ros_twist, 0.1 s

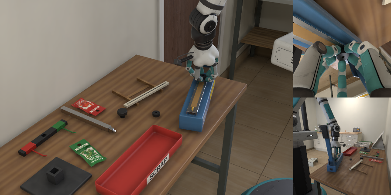R 412 223 90, 17 -25 -95, 34 -89 30, 24, tips 0 -18 146, 20 -6 147, 13 17 147, -12 17 147, -21 -7 146. Base. Camera -346 1079 731, 66 -52 -54, -63 -78 -3

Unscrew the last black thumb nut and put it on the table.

twist: {linear: {x: 0.007, y: -0.007, z: 0.000}, angular: {x: -0.32, y: 0.46, z: 1.78}}
gripper: {position: 0.022}
thumb: {thumb_x: 0.000, thumb_y: 0.026, thumb_z: -0.008}
index: {index_x: 0.000, index_y: 0.000, index_z: 0.000}
middle: {middle_x: 0.010, middle_y: -0.001, middle_z: -0.007}
ring: {ring_x: 0.000, ring_y: 0.000, ring_z: 0.000}
little: {little_x: -0.010, little_y: -0.005, little_z: -0.010}
cmd_vel: {linear: {x: 0.000, y: 0.000}, angular: {z: 0.00}}
